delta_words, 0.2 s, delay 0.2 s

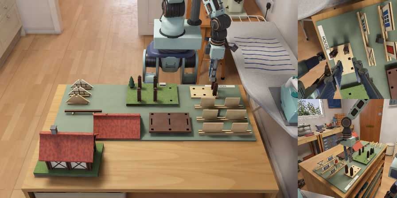R 308 924 1240, 0 100 -1, -1 -1 -100, 31. Base. Camera 1069, 0 66 75, 100 0 0

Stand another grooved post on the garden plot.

R right 28 down 13 near 4 tipright 1 B500500500
